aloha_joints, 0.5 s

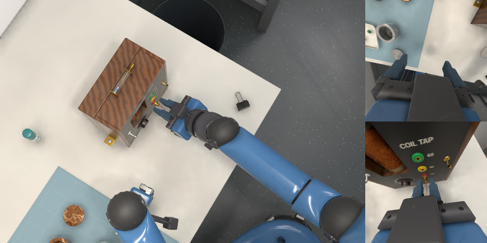R joints -17 21 57 13 -29 -16, 682 -8 72, 69 32 -64, 42 -91 0, 19. L joints -5 9 98 0 -108 34, 489 184 131, 0 0 -100, 50 -87 0, 94. Torso joints 802. Camera 423 102 1315, 16 -11 -98, -54 -84 0
[-0.079, 0.163, 1.718, 0.001, -1.882, 0.598, 1.00, -0.295, 0.364, 0.994, 0.222, -0.500, -0.287, 0.20, 0.802]

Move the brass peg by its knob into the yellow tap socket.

[-0.078, 0.163, 1.718, 0.001, -1.882, 0.598, 1.00, -0.295, 0.377, 0.975, 0.229, -0.494, -0.295, 0.00, 0.802]
